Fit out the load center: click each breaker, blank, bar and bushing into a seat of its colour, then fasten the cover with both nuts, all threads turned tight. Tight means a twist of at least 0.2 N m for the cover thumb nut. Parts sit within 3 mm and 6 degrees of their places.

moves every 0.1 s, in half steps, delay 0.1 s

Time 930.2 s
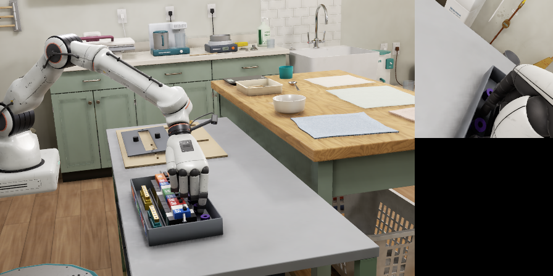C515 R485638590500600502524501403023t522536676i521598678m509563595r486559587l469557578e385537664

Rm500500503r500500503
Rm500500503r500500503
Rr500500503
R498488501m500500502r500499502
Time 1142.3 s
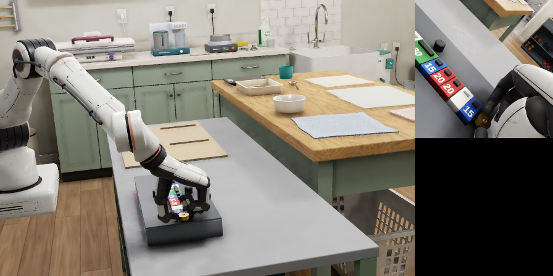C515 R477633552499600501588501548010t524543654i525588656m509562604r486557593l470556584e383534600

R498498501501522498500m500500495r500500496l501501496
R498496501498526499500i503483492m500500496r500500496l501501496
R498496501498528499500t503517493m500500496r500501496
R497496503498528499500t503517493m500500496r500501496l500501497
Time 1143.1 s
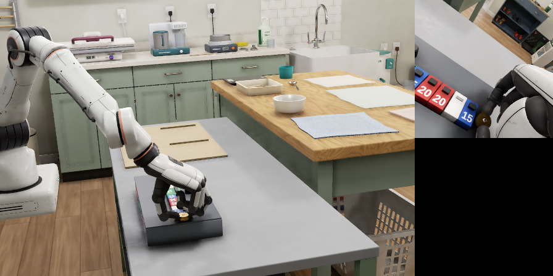C515 R477633552499600501599501514006t522546653i526586655m509562593r486558583l470558575e378526607

R498498501498528499500m500502498r499502498l500501499
R498496501498528499500
R498496501498526499500
R498496501498516499500i502485493r500502499
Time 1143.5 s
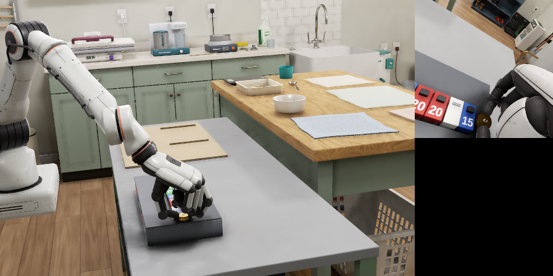C515 R477633552499600501600501493007t521546654i526586655m509564589r486560580l469559573e376523611

hold
hold
Rt508517493
hold
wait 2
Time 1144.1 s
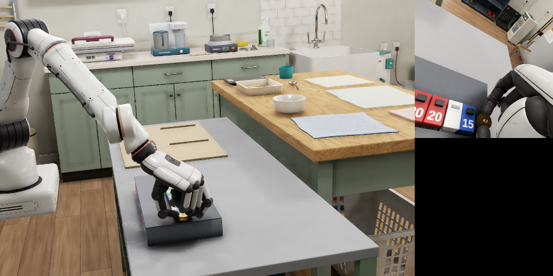C515 R476633552499600500599501487007t522546654i526586655m509564589r486561579l469559572e375521612

hold
R498496499500494500500t504509497i501492497
R498494499500486500500t499500500i500499500
R498494499500480500500t500499500i500501500
R500496500500476500500t500499499i500501499
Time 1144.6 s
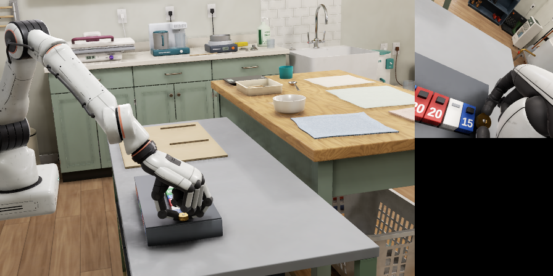C515 R477633552499600500600501493008t522545654i526586656m509564589r486561579l469559572e376522611

R500496500500468500500t500498499i500501499
R499496502502464501500t500498499i500502499
R499496502502476499500t500492500i498509500m500499506r500497504l501498503
Rt501493501i498509501m500499508r500496505l500498504
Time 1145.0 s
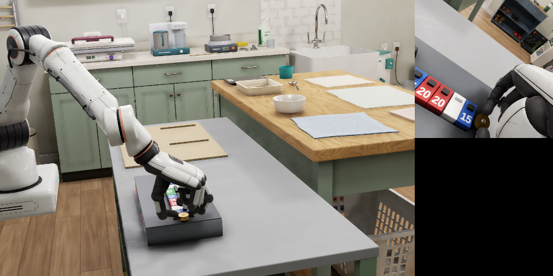C515 R477632552499600500598501518013t521542653i526589655m509564589r486561580l469559573e378526607

R497500503t502496501i498506501m500500508r500498508l501497508
Rm500500508r500499506l500499505
R498494501t501500500m500499507
R498474501m500499506r500500503l501500502
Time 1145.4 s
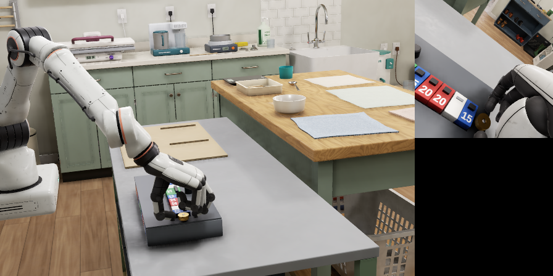C515 R477633552500600501598500519022t523537654i524597656m509563601r486557588l469556580e378527606

R494450500500498500500t500498500i500502500r500500503l501500502
R482428499500492500500t499492506i498507506r500500503l501500502
R464418494500486500500t496489514i498512516r500500503l500500502
R441424488500480500500t498487519i498515520
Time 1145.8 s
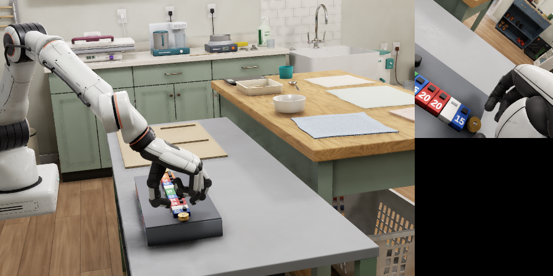C515 R474621552500600500597500523030t523531658i522603661m509562605r486557592l470556583e376524608

R424436483499476502500t501488515i499511513l500499502
R424448483501476502500t501492508i500505505l501499501
R431460487501480502500t500497502
R445472489501486502500t501499500
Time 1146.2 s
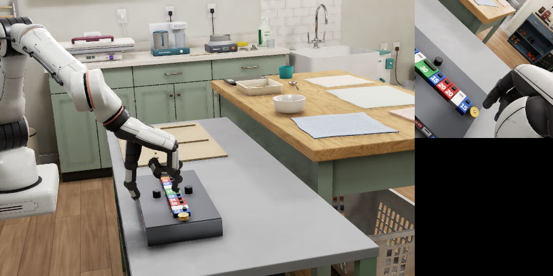C515 R460608548501600499592500539051t522517677i521617678m509562605r486557594l470555585e368520609

R458480493501490502500t502499500
R478490496t500499500
hold
hold
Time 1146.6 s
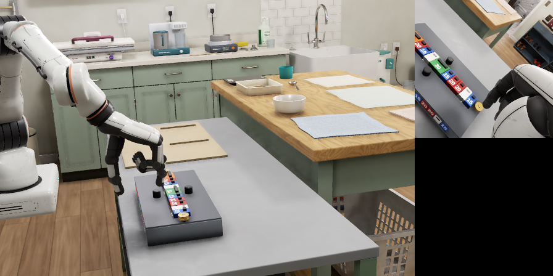C515 R452605546501600499590500544052t522516677i521617678m509562605r486557594l470555584e365519609

R499500504
hold
hold
hold
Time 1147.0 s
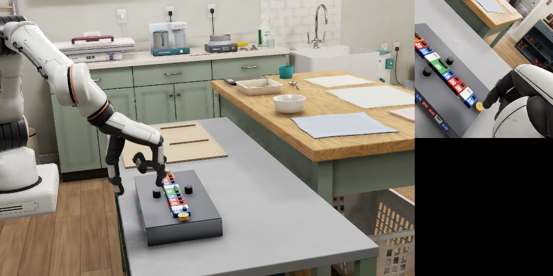C515 R452605547500600500590500544052t522516677i521617678m509562605r486557594l470555584e365519608

hold
hold
hold
hold
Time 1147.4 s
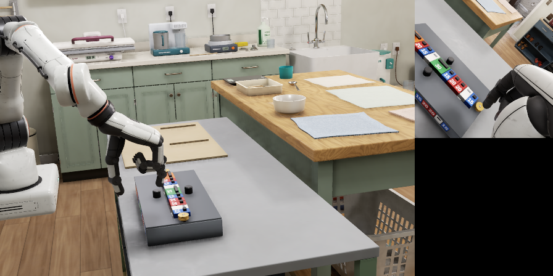C515 R452605547500600500590500544052t522516677i521617678m509562605r486557594l470555584e365519608

hold
hold
hold
hold
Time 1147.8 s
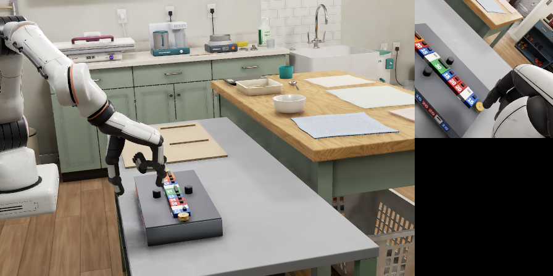C515 R452605547500600500590500544052t522516677i521617678m509562605r486557594l470555584e365519608

done
